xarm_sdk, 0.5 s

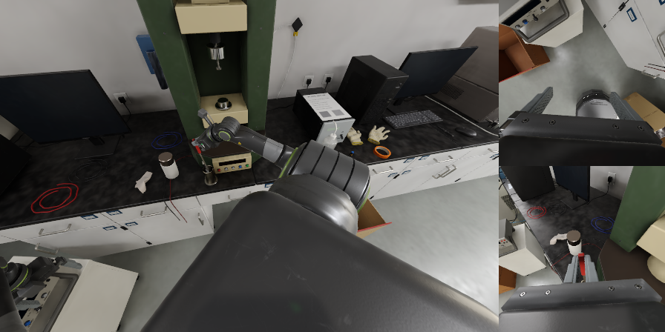R 578 -388 293, 80 14 -59, 18 -98 2, 11. L 641 234 122, 0 0 -100, 0 -100 0, 110. Camera 98 -66 786, 34 -53 -78, -84 -55 0
right.set_servo_cartesian([578.2, -387.9, 293.2, 178.3, -54.1, 11.7])
right.set_gripper_position(82)
left.set_servo_cartesian([641.2, 233.9, 122.3, -179.9, 0.1, 0.0])
left.set_gripper_position(850)

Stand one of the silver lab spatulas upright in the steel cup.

right.set_servo_cartesian([575.4, -385.8, 226.9, 179.4, -54.3, 10.8])
right.set_gripper_position(0)
left.set_servo_cartesian([641.0, 233.9, 122.4, -179.9, 0.1, 0.0])
